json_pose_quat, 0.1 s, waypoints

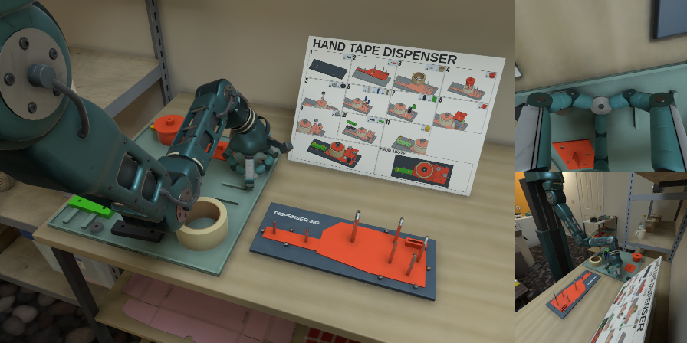R 576 -15 3, 0 0 -100, -76 65 0, 26, tips 0 -22 136, 18 11 136, -18 10 136. Base. Camera -103 -281 614, 73 27 -63, 33 -94 -1
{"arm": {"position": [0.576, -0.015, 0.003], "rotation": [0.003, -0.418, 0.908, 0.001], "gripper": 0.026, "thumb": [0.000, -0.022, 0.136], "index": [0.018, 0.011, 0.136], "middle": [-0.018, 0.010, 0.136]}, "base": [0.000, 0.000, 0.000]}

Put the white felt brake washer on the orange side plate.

{"arm": {"position": [0.576, -0.016, 0.022], "rotation": [0.002, -0.418, 0.909, 0.002], "gripper": 0.011, "thumb": [0.000, -0.020, 0.135], "index": [0.015, 0.009, 0.134], "middle": [-0.014, 0.008, 0.134]}, "base": [0.000, 0.000, -0.001]}
